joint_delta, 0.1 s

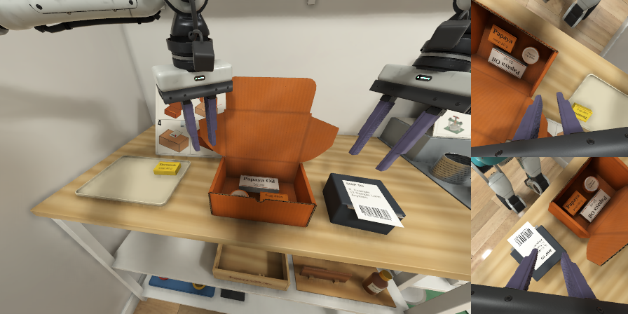R joints 126 28 -110 67 -49 99 -93, 506 -167 162, -9 18 -98, 76 65 5, 48. L joints 139 36 -112 96 -61 94 -79, 451 197 167, 15 8 -99, -74 67 -6, 30. Torso joints 205. Base. Head 17 34. Camera 155 26 352, 79 24 -57, 29 -96 0

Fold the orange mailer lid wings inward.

R481461488420524489589476 L517521456427528543615494
